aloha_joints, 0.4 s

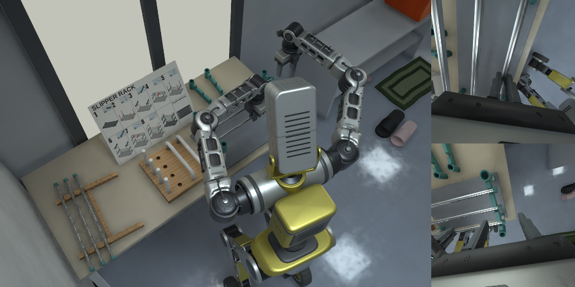R joints 101 43 -90 68 95 -101 13, 542 -307 265, 0 0 -100, 21 -98 0, 64. L joints 98 -9 -101 65 102 -83 -5, 443 -109 165, 0 0 -100, -98 -22 0, 11. Torso joints 338. Base. Camera -410 467 1573, 48 -23 -85, -43 -90 0
[1.705, -0.153, -1.759, 1.139, 1.780, -1.442, -0.086, 0.10, 1.770, 0.747, -1.563, 1.178, 1.653, -1.757, 0.225, 0.58, 0.338, 0.000, 0.000, 0.000]

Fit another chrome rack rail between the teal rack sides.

[1.703, -0.152, -1.761, 1.143, 1.777, -1.438, -0.083, 0.22, 1.771, 0.747, -1.563, 1.179, 1.653, -1.758, 0.225, 0.58, 0.338, 0.000, 0.000, 0.000]
